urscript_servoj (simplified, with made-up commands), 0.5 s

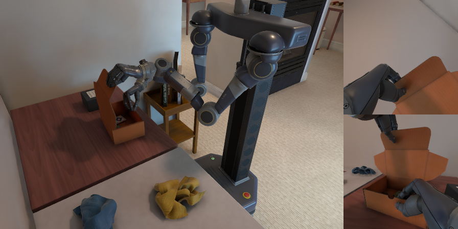R joints 38 3 -12 100 62 -69 -25, 489 -183 73, 24 66 -71, 94 3 35, 0, tips 15 38 124, 21 52 126, 4 50 125, -12 47 122, -26 51 109. L joints -36 39 -18 82 -60 -61 56, 595 -115 271, 80 1 -60, -60 0 -80, 0, tips 15 -38 124, 21 -51 125, 5 -52 124, -12 -52 122, -28 -54 111. Torso joints 544. Base. Camera 786 837 748, -38 -74 -56, -89 46 0
right: servoj([0.6563, 0.0554, -0.2134, 1.7517, 1.0736, -1.2052, -0.4292])
right: rq_move(255)
right: set_thumb([0.015, 0.038, 0.124])
right: set_index([0.021, 0.052, 0.126])
right: set_middle([0.004, 0.050, 0.125])
right: set_ring([-0.012, 0.047, 0.122])
right: set_little([-0.026, 0.051, 0.109])
left: servoj([-0.6349, 0.6858, -0.3065, 1.4323, -1.0460, -1.0671, 0.9762])
left: rq_move(255)
left: set_thumb([0.015, -0.038, 0.124])
left: set_index([0.021, -0.051, 0.125])
left: set_middle([0.005, -0.052, 0.124])
left: set_ring([-0.012, -0.052, 0.122])
left: set_little([-0.028, -0.054, 0.111])
set_torso([0.544])
set_base([0.000, 0.000, 0.0000])

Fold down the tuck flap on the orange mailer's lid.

right: servoj([0.6588, 0.0502, -0.2096, 1.7393, 1.0862, -1.1968, -0.4256])
right: set_thumb([0.018, 0.058, 0.117])
right: set_index([0.019, 0.038, 0.120])
right: set_middle([0.004, 0.045, 0.123])
right: set_ring([-0.012, 0.045, 0.120])
right: set_little([-0.031, 0.051, 0.109])
left: servoj([-0.5604, 0.5265, -0.4558, 1.2940, -1.5870, -0.9876, 1.5360])
left: set_thumb([0.017, -0.058, 0.116])
left: set_index([0.020, -0.042, 0.121])
left: set_middle([0.004, -0.049, 0.123])
left: set_ring([-0.013, -0.048, 0.120])
left: set_little([-0.026, -0.048, 0.108])
set_base([0.000, 0.000, 0.0002])
